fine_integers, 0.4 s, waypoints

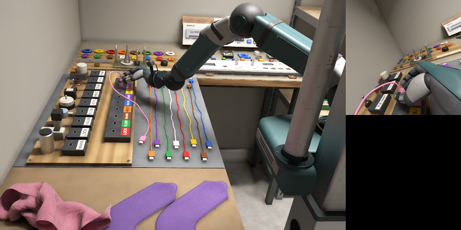R 562 608 68, 6 94 -34, 100 -5 3, 12, tips 15 28 124, 15 66 125, 6 44 75. Base. Camera -674 522 608, 87 -9 -49, -6 -100 6
56201,60789,6816,-14986,-14542,-10838,1207,1510,2772,12425,1493,6568,12524,628,4391,7452,0,0,0

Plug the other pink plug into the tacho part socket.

56185,60278,7247,-15023,-14519,-10859,1390,1517,2717,12425,1492,6768,12524,621,4345,7413,-2,0,-1
